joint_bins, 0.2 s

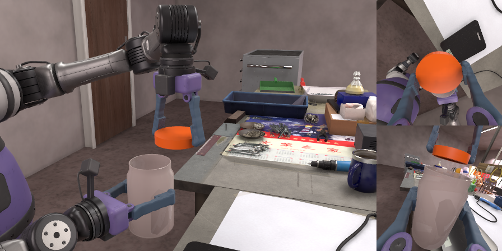R joints 59 30 -78 105 -152 3 -144, 493 88 929, 34 94 0, 94 -34 -1, 85. L joints 106 29 -85 83 102 -104 128, 525 156 1026, 0 0 -100, 95 -31 0, 89. Torso joints 134. Camera 774 -462 1240, -33 90 -28, 94 34 0

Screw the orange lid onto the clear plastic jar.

127 128 128 128 128 128 128 193 134 115 122 134 137 135 181 202 129
